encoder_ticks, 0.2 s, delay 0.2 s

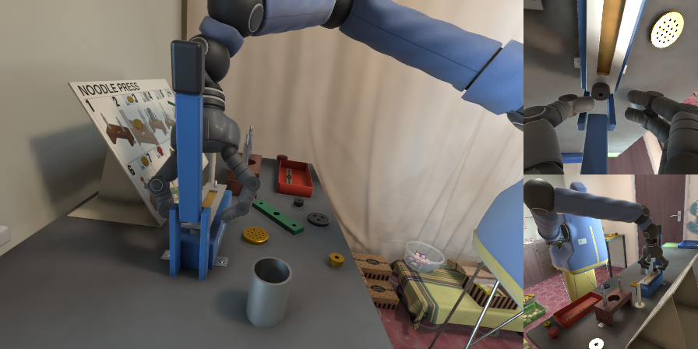R joints 112 20 -111 103 -50 32 -18, 683 129 89, -22 37 -90, -93 -36 8, 46, tips 0 -35 159, 15 33 160, -15 33 160. Torso joints 463. Base. Camera 525 463 316, 21 -91 -36, -96 -26 12
3328,2272,787,3219,1483,2411,1844,46,0,-35,159,15,33,160,-15,33,160,463,0,0,2048

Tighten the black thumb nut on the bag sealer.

3353,2256,768,3220,1447,2410,1835,47,0,-36,159,15,34,160,-15,34,160,463,0,0,2048
